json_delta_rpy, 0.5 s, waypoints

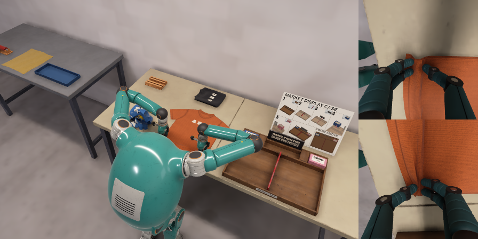R 344 -152 816, 0 0 -100, 100 1 0, 6, tips 0 -10 142, 12 13 144, -12 13 144. L 336 127 818, -1 0 -100, 100 0 -1, 17, tips 0 17 145, 12 -17 146, -12 -17 146. Base. Camera -626 -549 2176, 61 35 -71, 49 -87 -1

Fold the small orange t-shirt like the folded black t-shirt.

{"right": {"position": {"x": 0.1, "y": 0.0, "z": -0.6}, "grip": 0.00, "thumb": {"thumb_x": 0.0, "thumb_y": 23.7, "thumb_z": -11.7}, "index": {"index_x": 0.0, "index_y": -21.7, "index_z": -7.9}, "middle": {"middle_x": 0.0, "middle_y": -21.2, "middle_z": -7.8}}, "left": {"position": {"x": 0.0, "y": 0.2, "z": -1.2}, "grip": 0.00, "thumb": {"thumb_x": 0.0, "thumb_y": -29.3, "thumb_z": -14.6}, "index": {"index_x": 0.0, "index_y": 25.0, "index_z": -10.8}, "middle": {"middle_x": 0.0, "middle_y": 24.6, "middle_z": -10.1}}, "base": {"forward": 0.1, "left": -0.1, "turn_left": 0.0}}
